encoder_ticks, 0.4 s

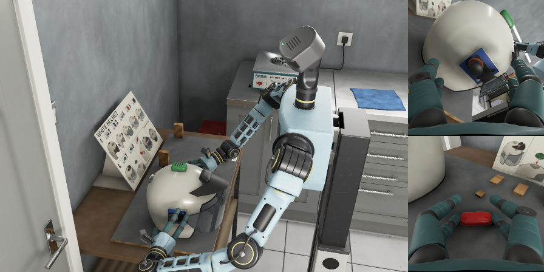R joints 34 61 -87 88 -124 -24 -88, 486 -218 42, 70 61 -37, 65 -76 0, 41, tips 19 -28 131, 19 29 131, -19 35 132, -19 -35 132. L joints 18 30 -15 57 -58 95 -147, 448 186 140, -1 -100 0, -62 0 78, 112, tips 19 66 131, 19 -66 131, -19 -66 131, -19 66 131. Torso joints 832. Base. Camera 99 1280 1189, 18 -84 -52, -98 -21 1
2436,2745,1053,3048,635,1776,1043,41,19,-28,131,19,29,131,-19,35,132,-19,-35,132,2249,2386,1876,2692,1393,3131,374,112,19,66,131,19,-66,131,-19,-66,131,-19,66,131,832,0,0,2048

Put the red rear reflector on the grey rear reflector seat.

2442,2759,1065,3078,649,1807,1036,42,19,-29,132,19,29,131,-19,17,129,-19,-16,129,2190,2418,1890,2779,1391,3096,390,87,19,50,131,19,-51,131,-19,-51,131,-19,51,131,832,0,0,2048
